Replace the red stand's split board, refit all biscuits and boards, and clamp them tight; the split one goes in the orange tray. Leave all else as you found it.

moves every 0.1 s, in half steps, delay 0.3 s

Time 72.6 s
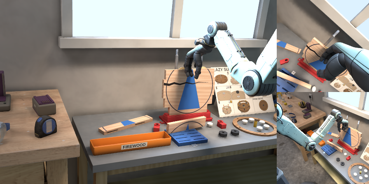C518 R572587612502600494458506591034t520529649i531582650m508583650r487549579e614570520

R490504574498504499500
R493512550
R495510524502502499500
hold
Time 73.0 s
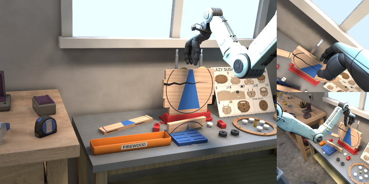C518 R572576630504599490463511592034t520529649i531582650m508583650r487549579e610558539

hold
hold
R502524499502500501500m500499500
R503544497
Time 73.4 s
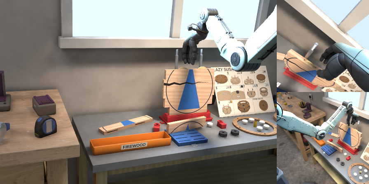C518 R571578637505599490465511593034t520529649i531582650m508583650r487549579e608554543

R502550494
R502544494
R502538494
R501530496
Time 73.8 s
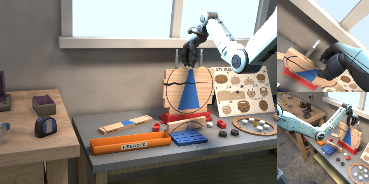C518 R571581637504599491465510593034t520529649i531582650m508582650r487549579e609556541

R501516498
Rm500501500
hold
R500500500
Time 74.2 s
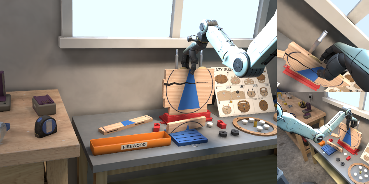C518 R571591636504599491465510593033t520529649i531582650m508582650r487549579e610559537

Rt500501500i500499500m500498500
Rt500505500i500495500m500495500
Rm500495500
Rt500504500i500495500m500494500
Rt500504500i500495500m500494500
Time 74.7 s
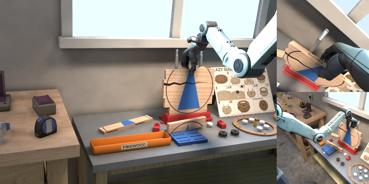C518 R571592636504599491465510593032t520530649i531582650m508581650r487549579e610559537

Ri500495500m500494500
Rt499504500i500495500m500494500
Rt499499500i500495500m500497500
Ri500495500m500500499
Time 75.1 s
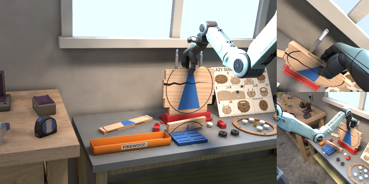C518 R571592636504599491465510593021t520535649i531576650m508575650r487549579e610559537

Rt501511497i499496498m500494497r500500499
Rt502523494i498493497m500490496r500500496
Rt503530489i498489495m499487494
R500496500t503528490i498488495m499486494r500500496
